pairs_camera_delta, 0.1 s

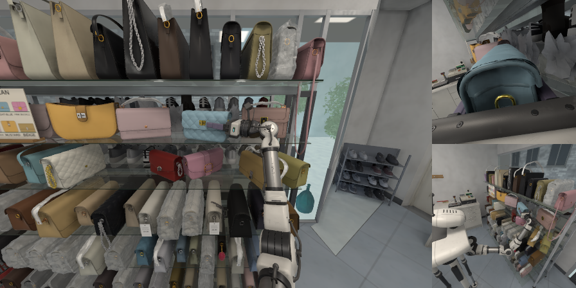R -9 -88 615, -91 -19 37, 41 -27 87, 72. Base. Head 0 17. Camera 1496, 0 -96 -29

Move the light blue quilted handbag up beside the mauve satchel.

position x=+0 y=+0 z=+0 rotation rx=-0.3 ry=+0.0 rz=+0.1 grip=+25 | base forward=+0 left=+0 turn_left=+0.0
